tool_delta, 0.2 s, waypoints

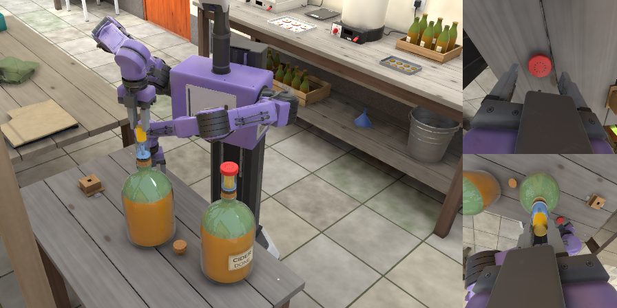R -249 680 1128, 0 100 0, -95 0 31, 27. L -278 1059 1375, 0 100 0, -97 0 -26, 75. Base. Camera 1808, 1 57 82, 100 -2 0

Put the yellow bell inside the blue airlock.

R500500518500500500495 L500500500 B500500500
